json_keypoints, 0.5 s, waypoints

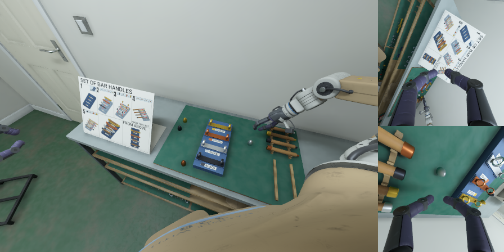R 332 -528 894, 33 32 -89, 23 89 40, 18, tips 0 -22 144, 0 12 143. L 462 271 1131, 55 -51 -67, 77 0 64, 14, tips 0 16 146, 0 -15 147. Base. Head -26 49. Camera 87 -35 1411, 59 -29 -75, -44 -90 0
{"right": {"points": [293.5, -566.0, 1001.0, 328.2, -544.8, 886.6, 336.8, -511.1, 901.6], "thumb": [0.0, -22.2, 144.2], "index": [0.0, 12.3, 143.2]}, "left": {"points": [396.5, 331.6, 1210.5, 475.3, 270.9, 1141.3, 449.2, 271.0, 1119.8], "thumb": [0.0, 15.6, 145.8], "index": [0.0, -14.8, 146.7]}, "base": [0.0, 0.0, 0.000], "head": [-0.452, 0.850]}

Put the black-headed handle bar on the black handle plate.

{"right": {"points": [289.0, -572.2, 1003.6, 311.4, -583.7, 883.6, 288.5, -539.0, 885.6], "thumb": [0.0, -23.8, 146.1], "index": [0.0, 23.3, 147.1]}, "left": {"points": [396.6, 331.8, 1210.4, 475.4, 271.0, 1141.2, 449.4, 271.1, 1119.8], "thumb": [0.0, 15.7, 145.8], "index": [0.0, -14.6, 146.9]}}
